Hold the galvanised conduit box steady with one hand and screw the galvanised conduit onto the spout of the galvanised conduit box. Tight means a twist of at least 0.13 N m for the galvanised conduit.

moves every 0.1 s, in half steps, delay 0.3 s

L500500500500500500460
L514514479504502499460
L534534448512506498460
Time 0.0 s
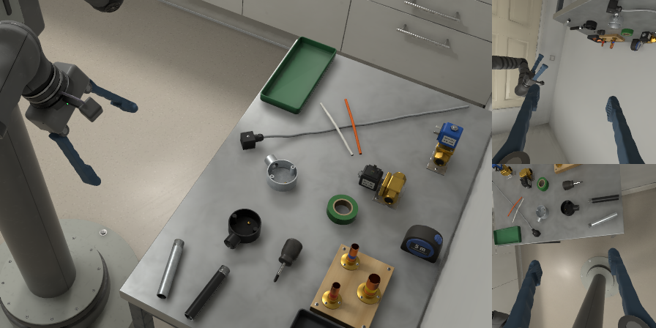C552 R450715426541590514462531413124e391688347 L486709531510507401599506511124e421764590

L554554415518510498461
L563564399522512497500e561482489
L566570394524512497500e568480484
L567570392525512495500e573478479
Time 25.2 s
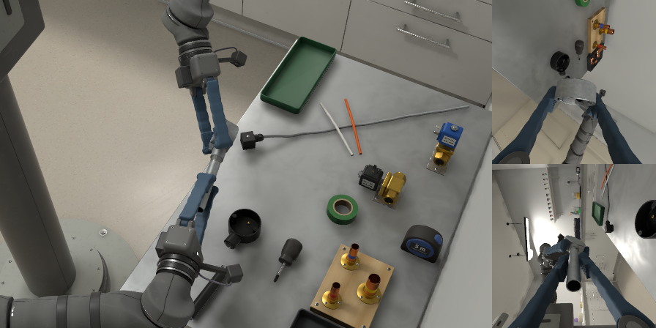C552 R490740426525500597492600502018e391732359 L494742446523556420532418452059e481678577

R500500500536498644500e507468486
R498500500536498644500
R498500500534498644500
R500500500534498646500
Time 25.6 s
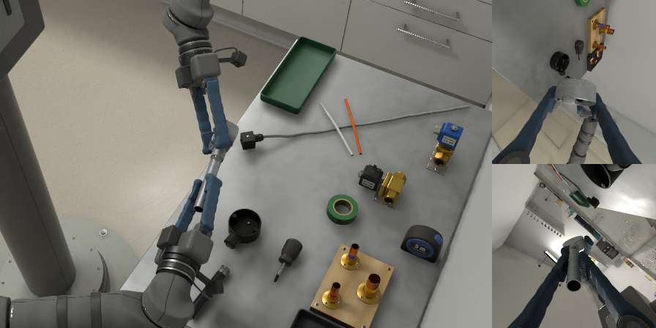C552 R490740426526500597423561521018e391727357 L494742446523556420532418452059e481678577

R500500500534498646500
R500500502534498646500
R498500500534498644500
R498500500536498644500
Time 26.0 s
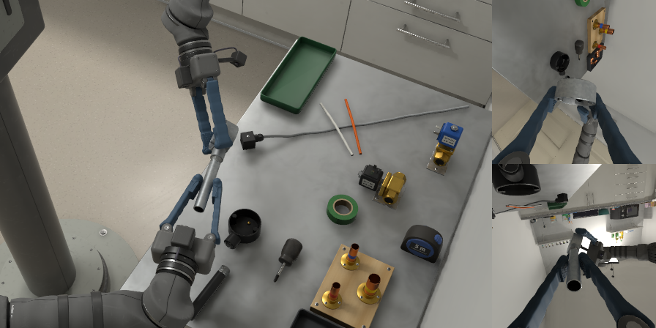C552 R490740426526500597405481525018e392722355 L493742446523556420532418452059e481678577

R498500500536498644500
R500500500536498646500
R500500500536498646500
R500500502536498646500
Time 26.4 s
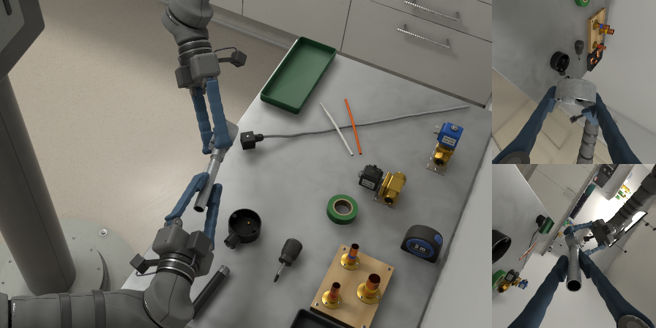C552 R490740426526500597458410511018e394716353 L493742446523556420532418452059e481677577

R500500500532500636513
R500500500525500599500
hold
R500500500504500522500
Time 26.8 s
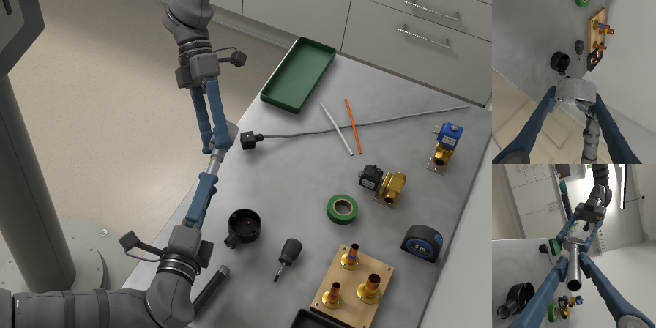C552 R490740426525500597527404492018e396710353 L494742446523556420532418452059e481677577

hold
hold
hold
hold
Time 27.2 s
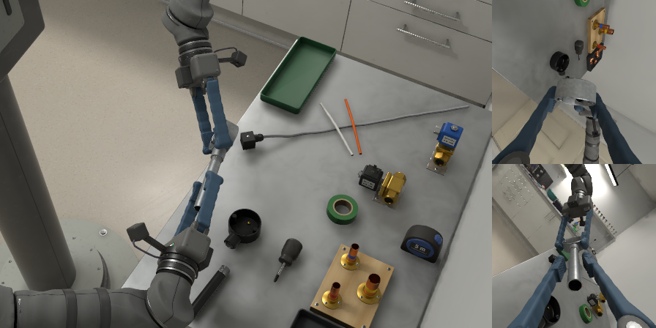C552 R490740426525500597550414487031e397708352 L494742446523556420532418452059e481678577

R498500500490500453500
R498500500479500408500
R498502500470500374500
R500500500465500362500
R500500500464500358500
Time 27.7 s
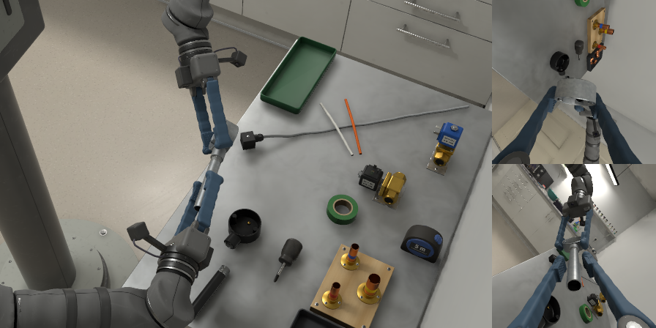C552 R490740426525500597532406491031e396710353 L494742446523556420532418452059e481678577

R500500500464500356500e491530506
R500500500466500356500e491530506
R500500500466500356500
R500500500466500356500
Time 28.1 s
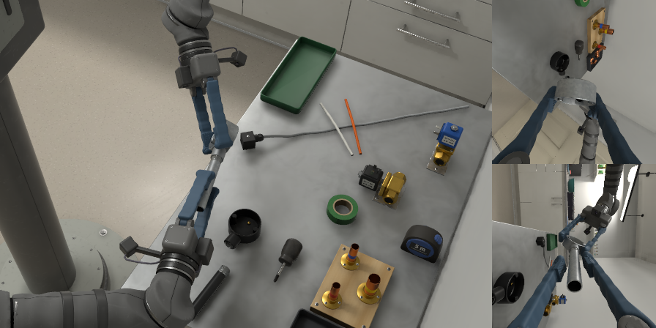C552 R490740426525500597466407509031e394716353 L494742446523556420532418452059e481678577

R502500500466502356500
R502500500466502356500
R500500500466500356500
R500500500464500356500
